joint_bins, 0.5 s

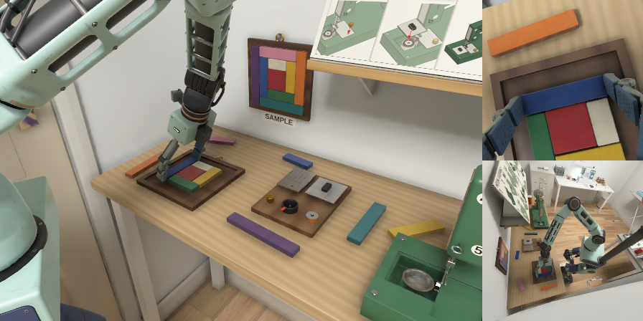R joints 6 55 49 110 -26 29 -67, 369 345 786, -19 38 -90, 89 46 0, 111. Torso joints 311. Base. Camera 202 -432 1248, 35 79 -51, 91 -42 -3

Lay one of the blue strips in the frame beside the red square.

128 130 128 127 127 128 126 233 128 128 128 128
